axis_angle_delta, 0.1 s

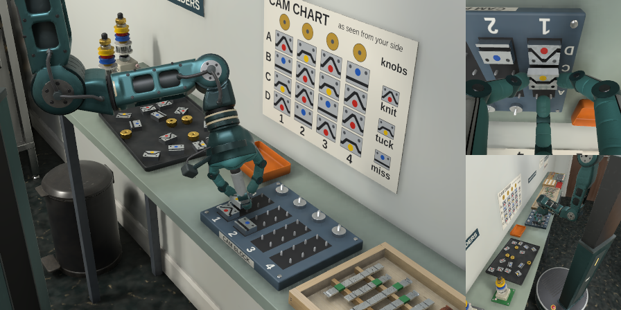R 405 34 58, 22 15 -96, -17 98 11, 31, tips 0 -28 152, 23 14 152, -14 8 149. Base. Camera 462 -976 729, -7 86 -50, 100 7 -1

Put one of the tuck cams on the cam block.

position: -0.1 0.0 0.0; rotation: -0.71 -0.10 0.70 0.1; gripper: 1.6; thumb: 0.0 0.7 -0.3; index: -0.8 -0.6 -0.3; middle: -0.1 0.1 0.1
base: 0.0 0.0 0.0
